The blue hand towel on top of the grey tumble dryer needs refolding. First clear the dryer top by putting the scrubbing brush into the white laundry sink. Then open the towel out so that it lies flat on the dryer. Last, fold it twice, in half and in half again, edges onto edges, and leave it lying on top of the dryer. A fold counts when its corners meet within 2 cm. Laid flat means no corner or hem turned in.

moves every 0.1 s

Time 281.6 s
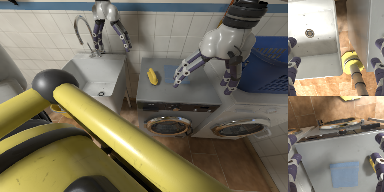C551 R570584333500600500402500521202t529383735i529616735m471616735r471384735e655520253 L446581429500600500598500479202t529617735i529383734m471383734r471617734e356493353

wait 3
L499500501
L499501501501500500500
L498501502502500500500
L498501502
L498500502502501499500e497498496
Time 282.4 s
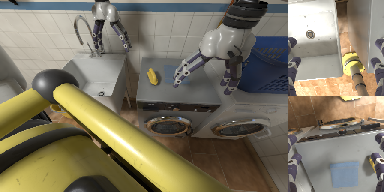C551 R570584333500600500402500521202t529383735i529616735m471616735r471384735e655520253 L446582430500600502598500479202t529617735i529383734m471383734r471617734e355494353

L497501503503501499500e496497495
L496501503503500500500e495499495
L496502504503500500500e495500496
L497501505503501499500e494499494
L496500504504501499500e493499493
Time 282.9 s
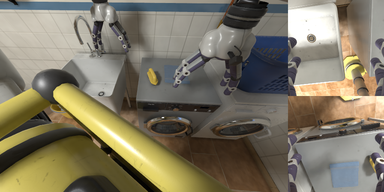C551 R570584333500600500402500521202t529383735i529616735m471616735r471384735e655520252 L444583432501600507598500478202t529617735i529383734m471383734r471617734e353493350

L495501504504500499500e492500493
L495502505505501499500e492500493
L494502506505501499500e492499492
L495502505505501499500e491500492
L495501505505501499500e491500492
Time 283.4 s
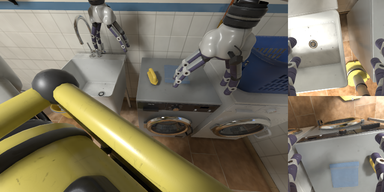C551 R570584333500600500402500521202t529383735i529616735m471616735r471384735e655520253 L441583435503599515597500477202t529617735i529383734m471383734r471617734e349492346

L495502505506502499500e490500491
L495502505506502499500e489501490
L495502505506502498500e489501490
L495502505506502498500e488501489
L496502505507503498500e488502489
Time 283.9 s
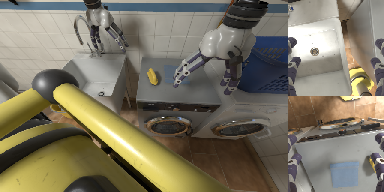C551 R570584333500600500402500521202t529383735i529616735m471616735r471384735e655520253 L439584439507596526596500473202t529617735i529383734m471383734r471617734e343493341

L496502504507503498500e488503489
L496502503507503498500e488503489
L497501503507503498500e487503489
L498501503507504498500e487504489
L500501502507504497500e487505488
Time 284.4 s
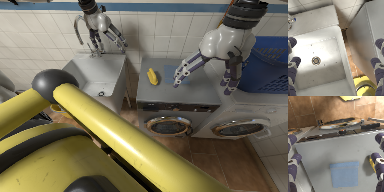C551 R570584333500600500402500521202t529383735i529616735m471616735r471384735e655520253 L437585441512592537594501467202t529617735i529383734m471383734r471617734e337495335

L501502501507504497500e486506487
L502501500507504497500e486506488
L503501498507505497500e486506487
L504501497508506496500e486507487
L506501496508506496500e485508487
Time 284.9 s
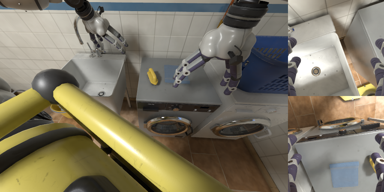C551 R570584333500600500402500521202t529383735i529616735m471616735r471384735e655520253 L439586442521585548591501458202t529617735i529383734m471383734r471617734e329498329

L508500496507506496500e485509488
L510500494507507495500e486511488
L512499494508508495500e485512488
L514497494509509495500e485514489
L517494497511510494500e485516490
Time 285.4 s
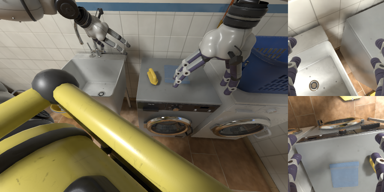C551 R570584333500600500402500521202t529383735i529616735m471616735r471384735e655520253 L446584439536575556584501446202t529617735i529383734m471383734r471617734e322503323

L520490500512511493500e484519492
L524483503515513492500e484524495
L527475509519516492500e485528499
L529469513524518492500e486532502
L528464516526518493500
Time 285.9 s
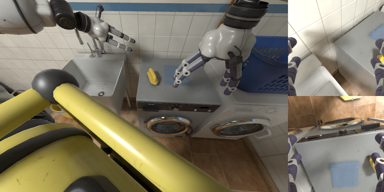C551 R570584333500600500402500521202t529383735i529616735m471616735r471384735e655520253 L461572443560549563567512427202t529617735i529383734m471383734r471617735e315516322

L527461514528517493500
L526459512530517494500
L523464507530517495500
L523467501532517496500
L523469494534517497500
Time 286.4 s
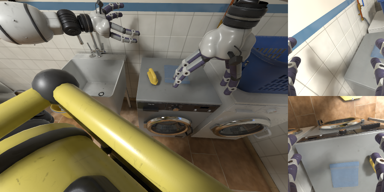C551 R570584333500600500402500521202t529383735i529616735m471616735r471384735e655520253 L476551446583510555543550425202t529617735i529383734m471383735r471617735e312532328

L523474487534517497500e501552522
L524478480535517497500e505549523
L524483474534516498500e508548524
L524489472531514498500e510540522
L525491468531514498500e514535525
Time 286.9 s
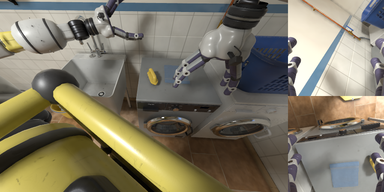C551 R571584333500600500402500521202t529383735i529616735m471616735r471384735e655520253 L489539432595483525526587458202t529617735i529383734m471383734r471617735e315554339

L524498469528512499500
L522498471525511499500
Re500500500 L522499470524511499500e517522522
L522502470523511500500
L525503465527512500500
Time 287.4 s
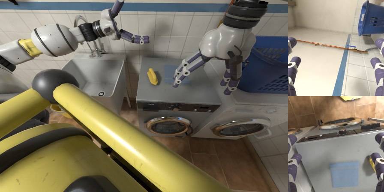C551 R570584333500600500402500521202t529383735i529616735m471616735r471384735e655520253 L500538415597478497522597498202t529617735i529383735m471383735r471617735e323566349

L527506465527512500500e524516526
L525508467525512500500e523512524
L521509469523511500500e524508523
L521512470523511500500e522506521
L520513472522511500500e525504522
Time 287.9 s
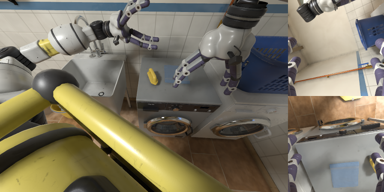C551 R570584333500600500402500521202t529383735i529616735m471616735r471384735e655520253 L513543395594486468527588539202t529617735i529383735m471383735r471617735e335572361

L519515471523512501500e526503522
L518516473523511501500e526499521
L517518475522511501500e524496519
L516519476522512502500e525494519
L514520478522512502500e527494519
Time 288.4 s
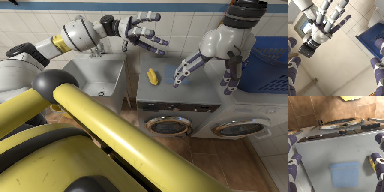C551 R570584333500600500402500521202t529383735i529616735m471616735r471384735e655520253 L522554379584505446539564566202t529617735i529383735m471383735r471617735e348572372

L513520481521512502500e525492517
L512521483522512503500e526488517
L511521486521511503500e526486516
L509520489521511503500e524486514
L507519492520511503500e524485513
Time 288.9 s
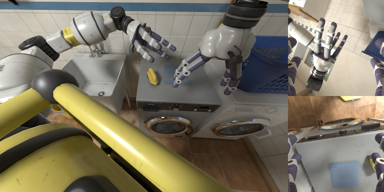C551 R570584333500600500402500521202t529383735i529616735m471616735r471384735e655520253 L527566370571531436553536577202t529617735i529383735m471383735r471617735e361566380

L506519494520511504500e525482513
L505520496520512504500e524481511
L504518499519511505500e523481510
L502516502518510505500e523481509
L501514504518510505500e523480508
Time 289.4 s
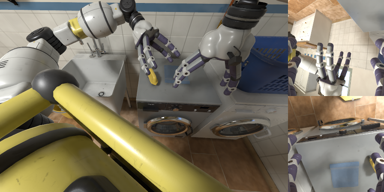C551 R570584333500600500402500521202t529383735i529616735m471616735r471384735e655520253 L529578369555557438568513572202t529617735i529383735m471383735r471617735e374558386

L501513506518510505500e523478507
L500511508517510505500e522478506
L499509509516510505500e521478505
L499508511516509506500e518477503
L498506512516508506500e517477502
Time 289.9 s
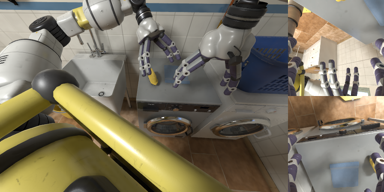C551 R570584333500600500402500521202t529383735i529616735m471616735r471384735e655520253 L528585375538577450581498559202t529617735i529383735m471383735r471617735e384547389

L497504512515508506500e518480502
L497502513514508506500e516480501
L497501514513507506500e515479500
L497500514513506506500e513479499
L496498514512506506500e514481499
